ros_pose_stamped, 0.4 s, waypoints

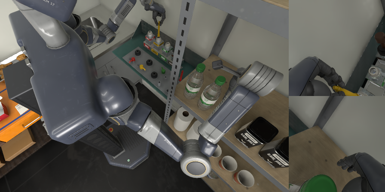R 493 -356 1230, 0 0 -100, 94 34 0, 96, tips 15 -12 123, 21 106 124, 4 106 125, -13 107 122, -28 104 102. L 595 249 1154, 3 1 -100, -93 38 -2, 3, tips 15 -37 125, 24 -54 126, 7 -55 125, -10 -42 56, -22 -42 51. Base. Camera 59 -432 1744, 23 43 -87, 82 -57 -7
right_pose: {position: {x: 0.4931, y: -0.3558, z: 1.2301}, orientation: {x: -0.576, y: -0.818, z: 0.002, w: 0.001}}
right_gripper: {position: 0.0960}
right_thumb: {thumb_x: 0.0149, thumb_y: -0.0120, thumb_z: 0.1231}
right_index: {index_x: 0.0211, index_y: 0.1056, index_z: 0.1242}
right_middle: {middle_x: 0.0039, middle_y: 0.1063, middle_z: 0.1253}
right_ring: {ring_x: -0.0126, ring_y: 0.1067, ring_z: 0.1216}
right_little: {little_x: -0.0281, little_y: 0.1044, little_z: 0.1022}
left_pose: {position: {x: 0.5949, y: 0.2486, z: 1.1541}, orientation: {x: -0.558, y: 0.829, z: -0.003, w: 0.014}}
left_gripper: {position: 0.0028}
left_thumb: {thumb_x: 0.0151, thumb_y: -0.0367, thumb_z: 0.1245}
left_index: {index_x: 0.0238, index_y: -0.0542, index_z: 0.1258}
left_middle: {middle_x: 0.0065, middle_y: -0.0548, middle_z: 0.1254}
left_ring: {ring_x: -0.0099, ring_y: -0.0420, ring_z: 0.0561}
left_little: {little_x: -0.0216, little_y: -0.0416, little_z: 0.0508}
base: {forward: 0.0000, left: 0.0000, turn_left: 0.000}

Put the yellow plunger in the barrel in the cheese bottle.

right_pose: {position: {x: 0.4930, y: -0.3564, z: 1.2300}, orientation: {x: -0.580, y: -0.815, z: 0.001, w: 0.001}}
left_pose: {position: {x: 0.5944, y: 0.2479, z: 1.1491}, orientation: {x: -0.559, y: 0.829, z: -0.004, w: 0.012}}
left_gripper: {position: 0.0000}
left_thumb: {thumb_x: 0.0171, thumb_y: -0.0487, thumb_z: 0.1205}
left_index: {index_x: 0.0219, index_y: -0.0469, index_z: 0.1230}
left_middle: {middle_x: 0.0061, middle_y: -0.0488, middle_z: 0.1227}
left_ring: {ring_x: -0.0100, ring_y: -0.0422, ring_z: 0.0559}
left_little: {little_x: -0.0212, little_y: -0.0417, little_z: 0.0508}
base: {forward: 0.0001, left: -0.0001, turn_left: 0.000}
